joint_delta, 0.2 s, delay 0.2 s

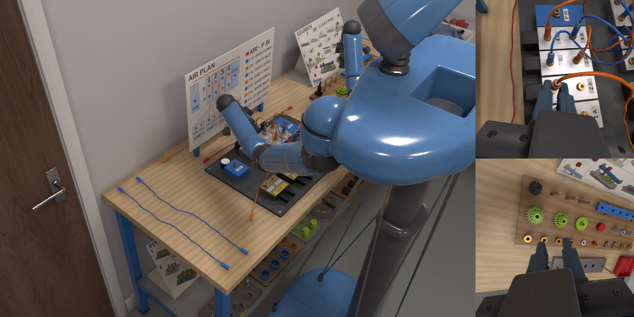R joints 47 43 88 -4 -109 -74, 489 -681 238, 20 -32 -93, 38 -85 37, 24. L joints -23 43 58 39 -94 -77, 588 -153 119, -17 -61 -77, -97 26 0, 11. Torso joints 695. Base. Camera -318 1061 1279, 47 -58 -66, -77 -64 2

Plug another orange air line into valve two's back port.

R500500501500499500500 L500492475497528479489 B500500500
